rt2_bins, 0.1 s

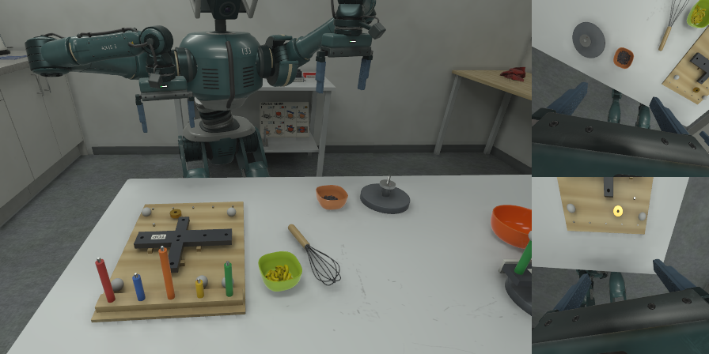R 351 -225 978, 0 0 -100, 0 -100 0, 110. L 501 195 1085, 0 0 -100, 0 -100 0, 110. Base. Camera 1203 -261 1265, -82 30 -48, 34 94 1

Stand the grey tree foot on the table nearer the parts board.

0 128 128 128 128 128 128 0 128 128 128 128 128 128 0 148 128 128
